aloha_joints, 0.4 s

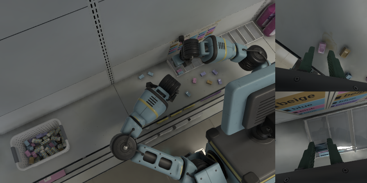R joints 118 0 -77 68 -101 100 -115, 563 41 1056, 17 0 -99, 2 -100 0, 28. L joints 136 49 -98 119 -74 90 100, 422 207 1051, 1 0 -100, 52 -85 1, 31. Torso joints 429. Base. Camera 177 485 2136, 30 -16 -94, -44 -90 1
[2.367, 0.857, -1.708, 2.075, -1.299, 1.576, 1.754, 0.28, 2.052, 0.006, -1.338, 1.192, -1.759, 1.743, -2.003, 0.25, 0.429, 0.000, 0.000, 0.000]

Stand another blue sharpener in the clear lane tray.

[2.357, 0.853, -1.712, 2.078, -1.309, 1.567, 1.759, 0.28, 2.050, 0.004, -1.338, 1.186, -1.758, 1.741, -2.005, 0.21, 0.429, 0.000, 0.000, 0.000]
